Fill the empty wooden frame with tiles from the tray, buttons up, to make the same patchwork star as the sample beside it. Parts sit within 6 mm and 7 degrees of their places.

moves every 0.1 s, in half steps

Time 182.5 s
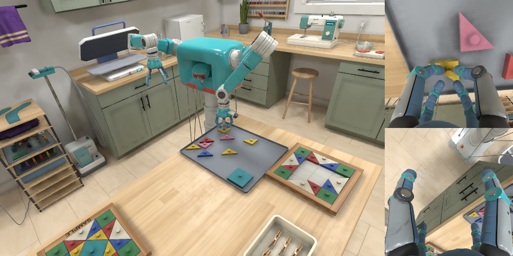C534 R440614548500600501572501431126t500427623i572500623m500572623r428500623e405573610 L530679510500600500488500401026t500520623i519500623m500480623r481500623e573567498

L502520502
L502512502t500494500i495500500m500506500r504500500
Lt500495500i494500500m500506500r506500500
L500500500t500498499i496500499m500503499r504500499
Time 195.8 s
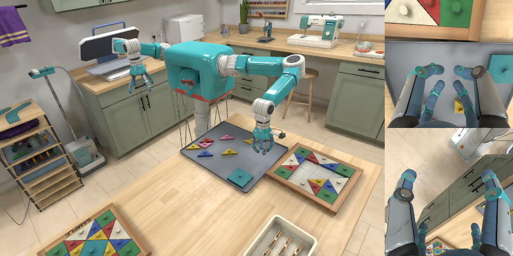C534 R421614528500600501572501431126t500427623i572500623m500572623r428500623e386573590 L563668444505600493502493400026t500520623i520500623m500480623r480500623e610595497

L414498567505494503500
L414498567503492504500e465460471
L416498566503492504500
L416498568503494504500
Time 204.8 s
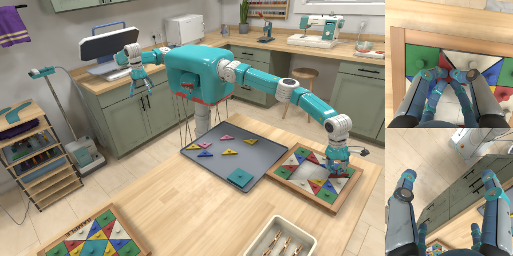C534 R420619528500600501572501431126t500427623i572500623m500572623r428500623e385594585 L634677411514597482509481402010t500511623i511500623m500488622r489500622e602619489

L504506499
L504506499
L504506501
L500506500
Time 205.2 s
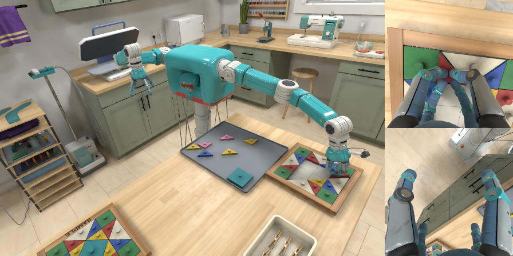C534 R420619528500600501572501431126t500427623i572500623m500572623r428500623e385594585 L635678410514597482509481402010t500511623i511500623m500488622r489500622e601620487

hold
L500498502
hold
hold
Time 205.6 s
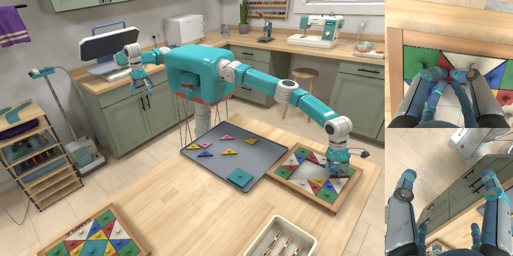C534 R420619528500600501572501431126t500427623i572500623m500572623r428500623e385594585 L635678411514597482509481402009t500511623i512500623m500488622r489500622e601620487

hold
hold
hold
Lt500494496i491500495m499509496r509500495
Lt500498499i496500499m500503499r504500499
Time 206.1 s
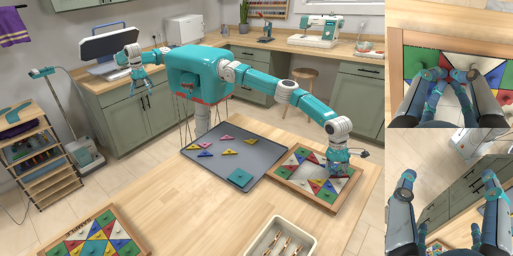C534 R420619528500600501572501431126t500427623i572500623m500572623r428500623e385594585 L635678411514597482509481402010t500511623i512500623m500488622r489500622e601620487

Lt500501500i501500500m500499500r499500500
Lt500502500i502500500m500498500r498500500
Lt500503500i503500500m500497500r497500500
Lt500504500i504500500m500496500r496500500
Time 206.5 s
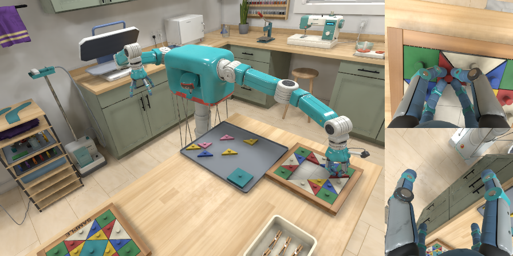C534 R420619528500600501572501431126t500427623i572500623m500572623r428500623e385594585 L635679411514597482509481402015t500514623i514500623m500486622r486500622e601620487

Lt500506500i506500500m500493500r494500500
Lm500493501
Li503500500m500497501r497500501
Lm500498501
Lr499500501
L500496500m500498501
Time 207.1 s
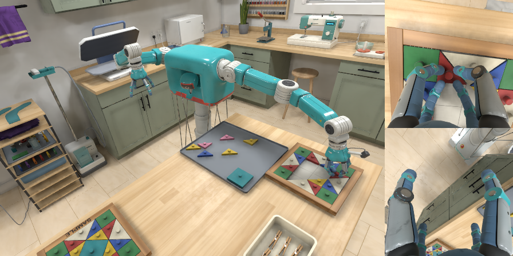C534 R420619528500600501572501431126t500427623i572500623m500572623r428500623e385594585 L635678411514597482509481402025t500519623i519500623m500481622r481500623e601620487

hold
L502494500
L502488500
L502480502
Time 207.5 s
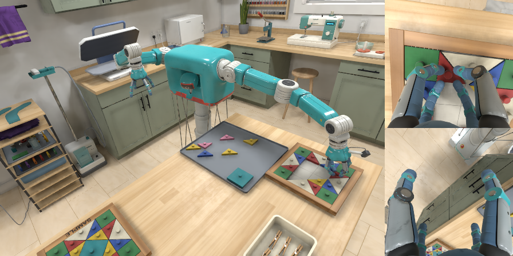C534 R420619528500600501572501431126t500427623i572500623m500572623r428500623e385594585 L635677410514597482509481402026t500519623i519500623m500480623r481500623e601620487

L500470502m500501500
L483462509
L462460516500500502500
L437466526503500504500
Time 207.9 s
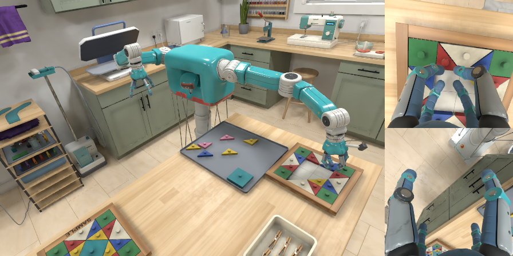C534 R420619528500600501572501431126t500427623i572500623m500572623r428500623e385594585 L629669413513598482509481402025t500520623i519500623m500481623r481500623e606614492

L416474534503498504500e535466541
L405484538505498503500e529482540
L399492541505500505500e521492529
L395498539e513492518
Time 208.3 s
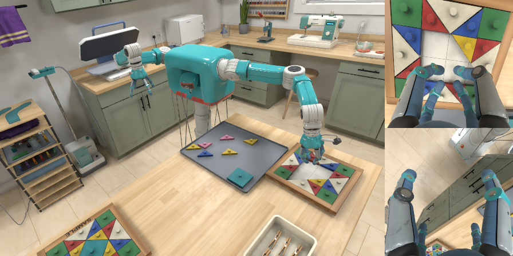C534 R420619528500600501572501431126t500427623i572500623m500572623r428500623e385593585 L607667421511598485510484402025t500520623i519500623m500481623r481500623e612608500

L395500539505500505500
L395498541505500505500
L395498539503500506500
L397498539505500503500
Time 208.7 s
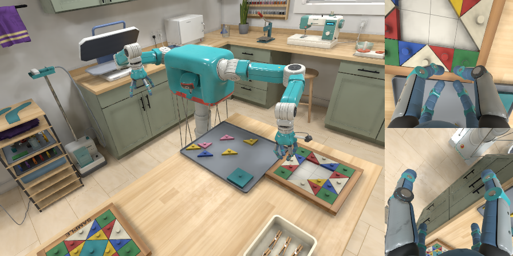C534 R420619528500600501572501431126t500427623i572500623m500572623r428500623e385594585 L584667430509599488510487401025t500520623i519500623m500481623r481500623e613607501

L397496539505500503500
L395498541505500505500
L395498541505500505500e473466472
L397498539503500506500e462452466
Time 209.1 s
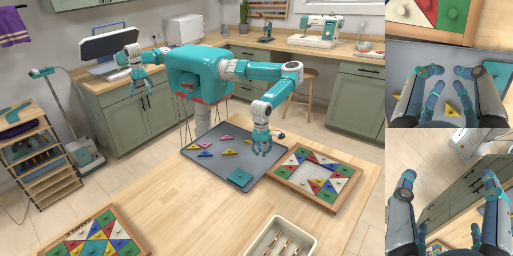C534 R421619528500600501572501431126t500427623i572500623m500572623r428500623e385594585 L561667439507599491510491401025t500520623i519500623m500481623r481500623e608602495

L397498539505500505500
L397498539
L399496539503498504500
L399494541505498505500
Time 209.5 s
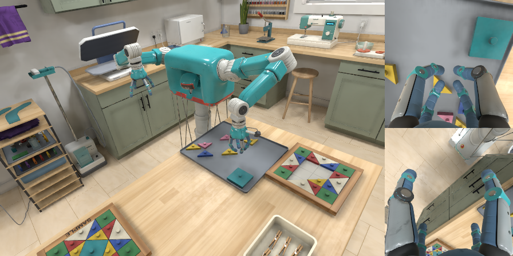C534 R420619528500600501572501431126t500427623i572500623m500572623r428500623e385594585 L538667448505600494511493401025t500520623i519500623m500481623r481500623e592582487

L399496541
L397498539503500504500
L399498539505500505500e408474481
L403500536505500505500e417486485
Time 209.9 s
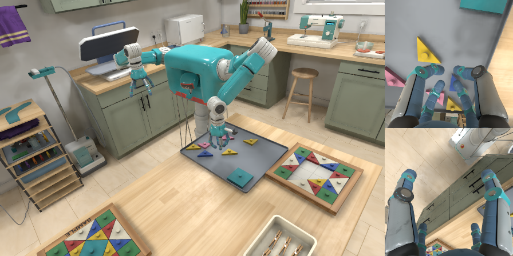C534 R420619528500600501572501431126t500427623i572500623m500572623r428500623e385594585 L515668457502600497512497401025t500520623i519500623m500481623r481500623e568569482

L412504533503500504500
L430510528503500504500
L451510520503500504500
L475506510
